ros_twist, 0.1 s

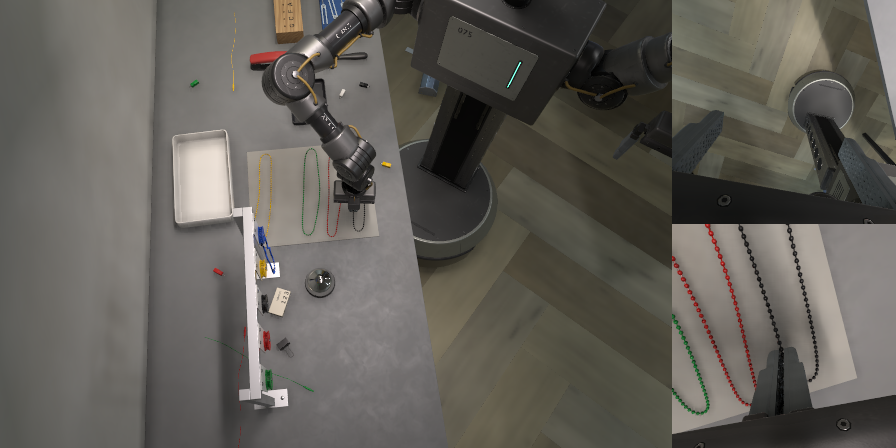R 472 -138 49, 3 3 -100, -49 87 1, 3. L 300 386 549, 0 0 -100, 0 -100 0, 110. Base. Camera 987 115 1412, -30 -18 -93, -52 85 0

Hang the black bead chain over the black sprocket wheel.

right_twist: {linear: {x: 0.048, y: 0.021, z: 0.188}, angular: {x: 0.21, y: -0.22, z: -0.43}}
right_gripper: {position: 0.000}
left_twist: {linear: {x: 0.000, y: 0.000, z: 0.000}, angular: {x: 0.00, y: 0.00, z: 0.00}}
left_gripper: {position: 0.110}
cmd_vel: {linear: {x: 0.000, y: 0.000}, angular: {z: 0.00}}
